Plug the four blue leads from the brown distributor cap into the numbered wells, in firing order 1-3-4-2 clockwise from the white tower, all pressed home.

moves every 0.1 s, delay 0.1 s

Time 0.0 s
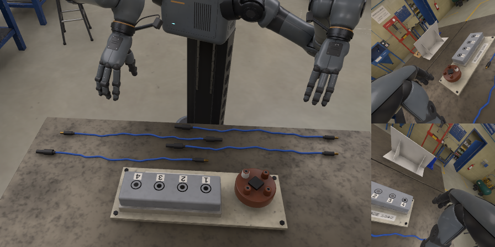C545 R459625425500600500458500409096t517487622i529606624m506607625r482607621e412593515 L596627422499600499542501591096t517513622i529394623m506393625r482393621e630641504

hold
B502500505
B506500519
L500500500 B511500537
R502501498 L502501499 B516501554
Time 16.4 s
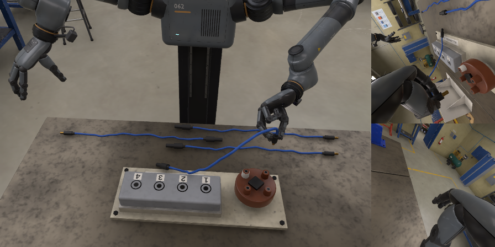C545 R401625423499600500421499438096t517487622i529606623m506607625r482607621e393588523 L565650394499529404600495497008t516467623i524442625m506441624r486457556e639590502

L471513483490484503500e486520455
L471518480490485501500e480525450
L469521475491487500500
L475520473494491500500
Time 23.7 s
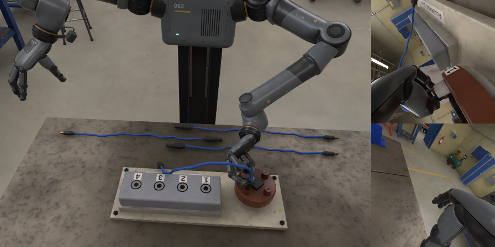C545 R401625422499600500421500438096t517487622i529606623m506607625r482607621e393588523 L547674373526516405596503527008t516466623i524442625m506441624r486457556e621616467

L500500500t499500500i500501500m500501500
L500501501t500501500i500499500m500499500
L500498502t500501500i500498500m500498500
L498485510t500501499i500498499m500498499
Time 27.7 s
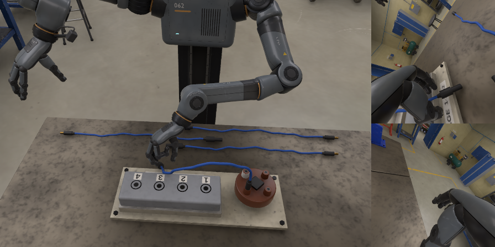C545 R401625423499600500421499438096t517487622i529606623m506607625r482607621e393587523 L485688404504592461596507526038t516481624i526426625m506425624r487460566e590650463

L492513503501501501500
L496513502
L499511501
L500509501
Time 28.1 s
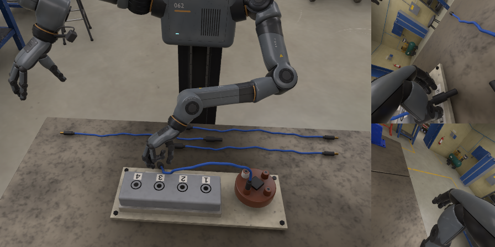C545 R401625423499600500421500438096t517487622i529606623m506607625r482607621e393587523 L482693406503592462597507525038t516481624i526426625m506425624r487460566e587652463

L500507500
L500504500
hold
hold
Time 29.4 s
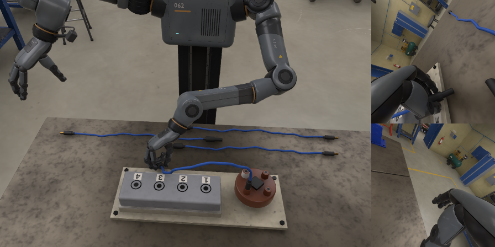C545 R401625423499600500421500438096t517487622i529606623m506607625r482607621e393587523 L482696406503592462597507525019t516471624i525436625m506434624r487460566e586653464

Lt501500500i500499500m500505500
Lt501493498i500504499m500502499
Lt502478492i499512496m500508496r500500498
Lt504465484i498519493m500514492r500500497
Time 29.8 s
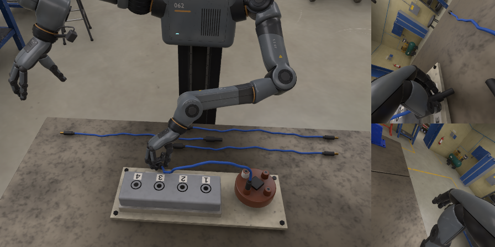C545 R401625423499600500421500438096t517487622i529606623m506607625r482607621e393587523 L482696406503592462597507525017t517470624i525437625m506436625r487460566e586653464

Lt505462481i498521491m500517491
Lm500518491r500500497
Lt506464483r500500497
Li498521492
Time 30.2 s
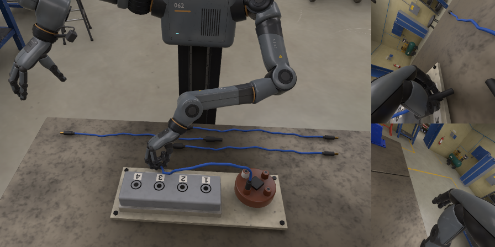C545 R401625423499600500421500438096t517487622i529606623m506607625r482607621e393587523 L482696406503592462597507525014t516467623i525437625m506436624r487460563e586653464

Lr500500497
hold
L500497500
L500489500t506464482r500499498
L501479499499500500500
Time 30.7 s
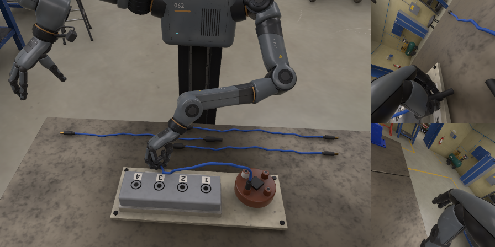C545 R401625423499600500421500438096t517487622i529606623m506607625r482607621e393587523 L482695406503592462597507525014t516467623i525438625m506437624r487460559e586653464

L502472499497500499500
L503469498493501498500r500499498e506487492
L507472497488502496500
L510476494484502495500
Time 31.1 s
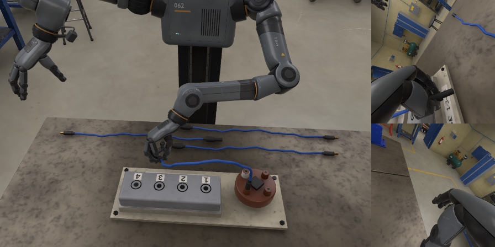C545 R401625423499600500421500438096t517487622i529606623m506607625r482607621e393587523 L483685405504590457597507524014t516467623i525438625m506436624r487458558e588649462

L513479492483502495500
L515481491483502496500
L517484489483502496500
L517485488483502496500
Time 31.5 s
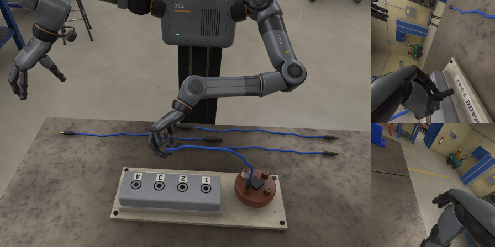C545 R401625423499600500421500438096t517487622i529606623m506607625r482607621e393587523 L488674401508577436598506519014t516467623i525438625m506436624r486458556e593647462

L518486487483502496500
L518487486483503496500
L518488485483502496500
L518489483483502496500
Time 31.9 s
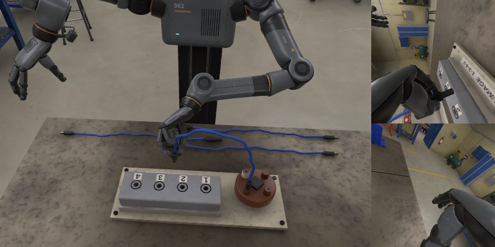C545 R401625423499600500421500438096t517487622i529606623m506607625r482607621e393587523 L496667395510558419599504515014t516467623i525438625m506436624r486458556e600646464

L517491479483502496500
L512496476486502497500
L505503473492501499500
L500507474
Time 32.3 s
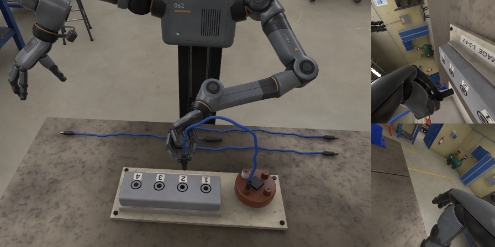C545 R401625423499600500421500438096t517487622i529606623m506607625r482607621e393587523 L503663386510536407599502511014t516467623i525437625m506436624r486458556e604647467

L497508478499500500500
L496507486
L498503494
hold
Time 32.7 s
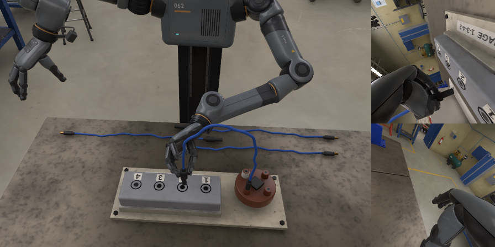C545 R401625422499600500421500438096t517487622i529606623m506607625r482607621e393587523 L502666376510534406599502511014t516467623i525437625m506436624r486458556e599649465

hold
hold
hold
L500506503501500502500
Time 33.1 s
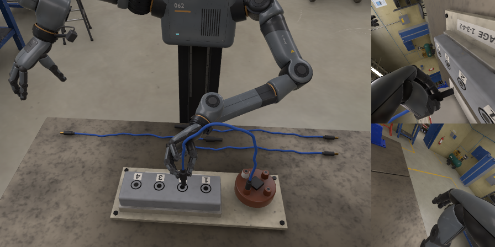C545 R401625423499600500421500438096t517487622i529606623m506607625r482607621e393587523 L502666376509534406599502511014t516467623i525437625m506436624r486458556e599649465

L499511505502500503500
L499512504502500503500
L499509502501500503500
L500505501
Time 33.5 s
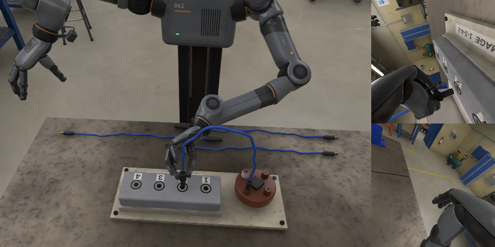C545 R401625423499600500421500438096t517487622i529606623m506607625r482607621e393587523 L502670377508536407599505511014t516467623i525437625m506436624r486458556e599651467

hold
hold
Lt507465483i498522491r500499500
L500500500
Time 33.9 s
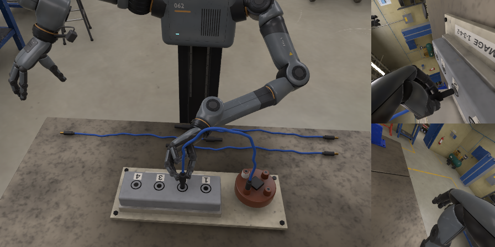C545 R401625423499600500421500438096t517487622i529606623m506607625r482607621e393587523 L501671377508537407599507511014t516467623i525438625m506436624r486458556e598653468

L500501500
hold
L500502501
L500503501
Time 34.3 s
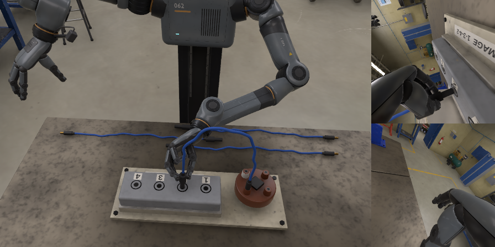C545 R401625423499600500421500438096t517487622i529606623m506607625r482607621e393587523 L501672377508536407599507511014t517467623i525438625m506437624r486457556e598653468

L500504500
L500504500
L500505501e500500500
L500505501
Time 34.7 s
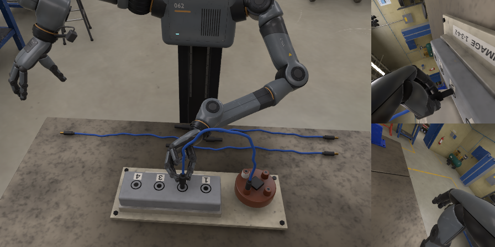C545 R401625423499600500421500438096t517487622i529606623m506607625r482607621e393587523 L501673377508536407599507511014t517467623i525438625m506437624r486457556e598654469

L500502500
L500501500
hold
hold
L500502500
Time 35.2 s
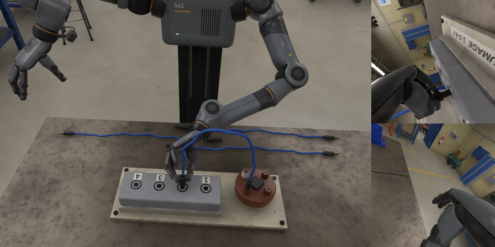C545 R401625423499600500421500438096t517487622i529606623m506607625r482607621e393587523 L501675378508536407599507511014t517467623i525438625m506437624r486457556e598654469

L500505500
L500507500
L500508500
hold
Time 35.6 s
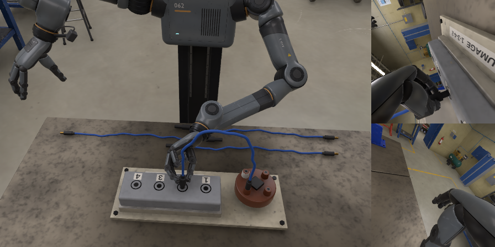C545 R401625423499600500421499438096t517487622i529606623m506607625r482607621e393587523 L501676378508536407599507511014t516467623i525438625m506437624r486457556e597655470

hold
hold
hold
hold
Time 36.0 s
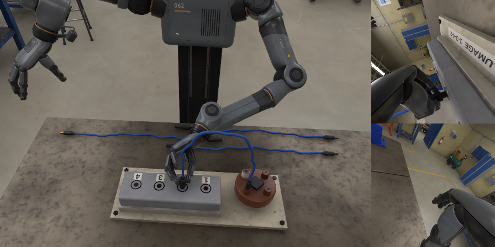C545 R401625423499600500421500438096t517487622i529606623m506607625r482607621e393587523 L501677377508536407599507511014t516467623i525438625m506437624r486457556e597656470

L501505500
L501508500
L501511500
L501513499
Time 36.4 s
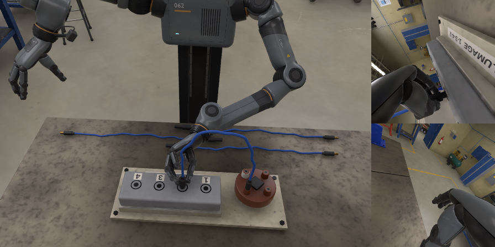C545 R401625423499600500421499438096t517487622i529606623m506607625r482607621e393587523 L501677378508536407599507511014t515467623i525438625m506436624r486457556e597656470

L501515499501500500500
L501517499
L502517499
L502515499
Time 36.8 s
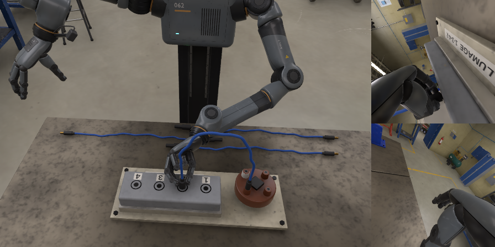C545 R401625423499600500421499438096t517487622i529606623m506607625r482607621e393587523 L501680378507535407599507510014t515467623i525438625m506436624r486457556e596658472

L502513499
L502513499t507464482i498520492m500518492
hold
hold
L502508499
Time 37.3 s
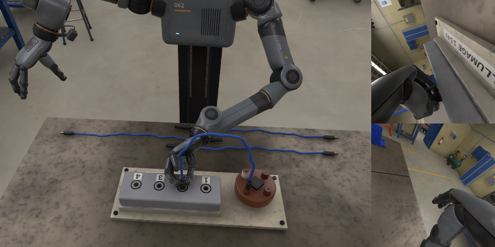C545 R401625423499600500421499438096t517487622i529606623m506607625r482607621e393587523 L501681378507535406599508510014t513467623i525438625m506436624r486457556e595659473

L502504499
L502500499
L502496499
L501496500
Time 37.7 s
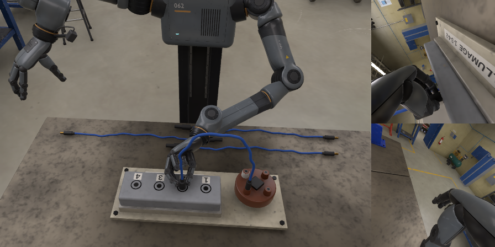C545 R401625423499600500421500438096t517487622i529606623m506607625r482607621e393588523 L501680378507536407599507510014t515467623i525438625m506436624r486457556e596658472

hold
L501497500
hold
Lt504472488i499516494m500514494
L500499500t501490497i500506498m500505498
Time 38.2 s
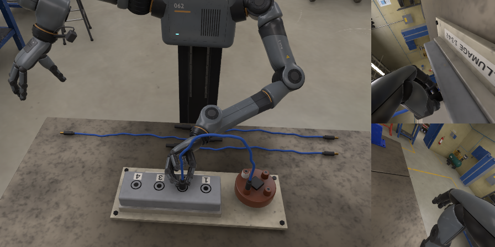C545 R401625422499600500421500438096t517487622i529606623m506607625r482607621e393588523 L501680377507537407599507511014t515467623i525438625m506436624r486457556e596657471

L500500500t500501500i500499500m500499500
Lt500501500i500499500
L500499503t500501500i500498500m500498500
L499495517t500502500i500498500m500498500
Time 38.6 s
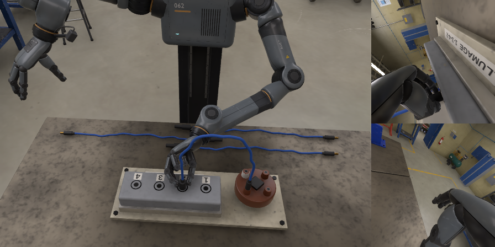C545 R401625423499600500421500438096t517487622i529606623m506607625r482607621e393587523 L501680377508536407599507511018t516470623i525435625m506434625r486457556e596658471

L498489534t500506500i501495500m500495500r500501502
L500481544501503499500t500509500i501493500m500493500r500501505
L504476544502506498500t501507500m500495500r500501505e529482502
L509476535504511498500m500499500r500501505
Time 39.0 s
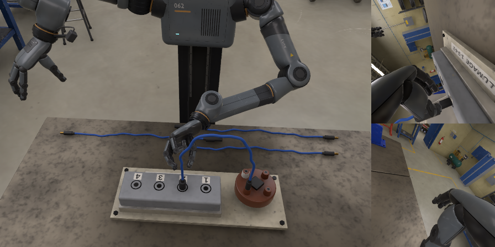C545 R401625423499600500421500438096t517487622i529606623m506607625r482607621e393587523 L501674392505537407600506508030t516476623i526430625m506428625r487458559e602657474

L513481525507515497500r500501505
L522491515508516496500r500501504
L530501506507516495500r500501504
L538511498506517494500
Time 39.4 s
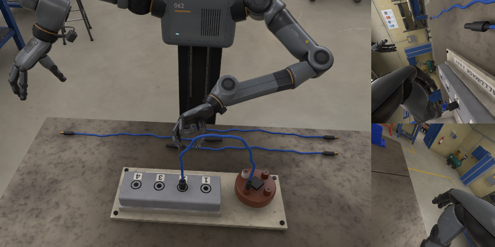C545 R401625422499600500421500438096t517487622i529606623m506607625r482607621e393587523 L508668402488545411599501487033t517478623i526428625m506428625r487459565e617641473

L543516493507517494500
L548517492507516493500
L551514493508514493500
L553509497509513492500e501433499
